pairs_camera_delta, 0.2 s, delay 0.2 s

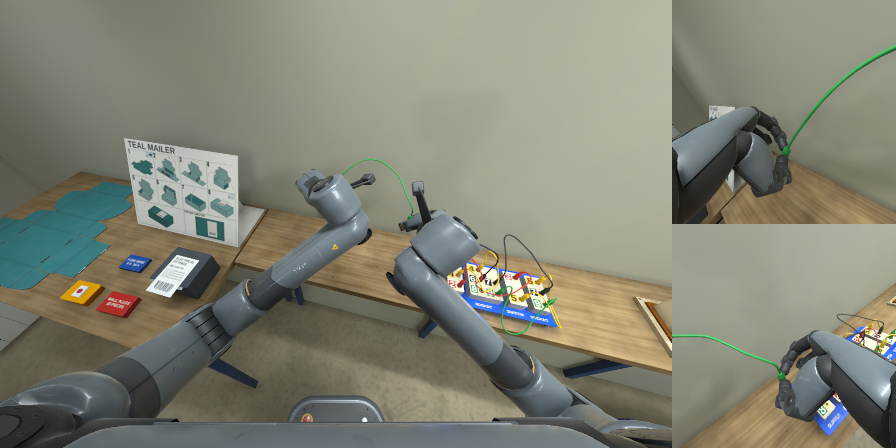R 178 -4 546, -39 2 92, 91 -19 38, 0, tips 17 36 108, 25 57 109, 6 45 63, -14 43 56. L -41 -78 617, 8 28 96, 62 73 -26, 0, tips 16 -37 108, 25 -58 110, 6 -46 63, -14 -43 56. Base. Head 0 48. Camera 623, 0 -67 -74

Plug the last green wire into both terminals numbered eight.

R: position x=+35 y=-31 z=+8 rotation rx=+0.2 ry=-0.9 rz=-1.3 thumb thumb_x=+4 thumb_y=+12 thumb_z=-7 index index_x=-1 index_y=-12 index_z=-8 middle middle_x=+0 middle_y=+0 middle_z=+0 ring ring_x=+0 ring_y=+0 ring_z=+0 | L: position x=+29 y=+17 z=-31 rotation rx=+2.8 ry=+4.0 rz=-23.6 grip=+1 thumb thumb_x=+4 thumb_y=-12 thumb_z=-6 index index_x=-1 index_y=+12 index_z=-8 middle middle_x=+0 middle_y=+0 middle_z=-1 ring ring_x=+0 ring_y=-1 ring_z=+0 | base forward=+0 left=+0 turn_left=+0.0
